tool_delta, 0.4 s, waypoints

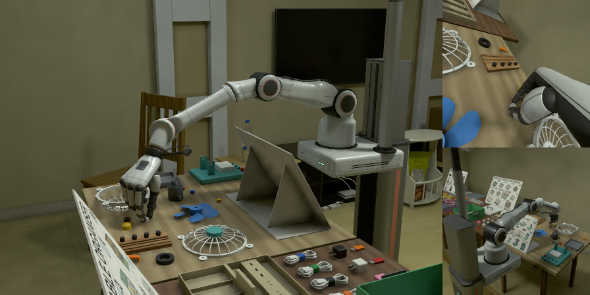R -258 609 1427, -1 100 -1, -53 -1 -85, 2, tips 21 49 177, 23 82 178, 9 62 96, -14 57 85, -30 57 77. Base. Camera 631, 0 26 97, 100 1 0

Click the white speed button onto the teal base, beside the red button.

R500498492500500500498t501505499i501496499m500500498r499502499l500501499 B500500500
